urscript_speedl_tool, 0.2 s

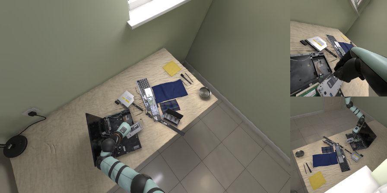R -146 880 112, 2 99 11, 55 -10 83, 0, tips 15 39 124, 21 53 126, 5 53 125, -12 43 55, -28 40 51. Base. Camera 1777, 0 93 38, 100 0 0

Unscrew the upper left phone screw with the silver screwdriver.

speedl(in_tool([0.004, -0.023, 0.027, 0.04, 0.02, 0.73]), a=5)
rq_move(255)
set_thumb([0.000, 0.000, 0.000])
set_index([0.000, 0.000, 0.000])
set_middle([0.000, 0.000, 0.000])
set_ring([0.000, 0.000, 0.000])
set_little([0.000, 0.000, 0.000])
set_base([0.000, 0.000, 0.00])
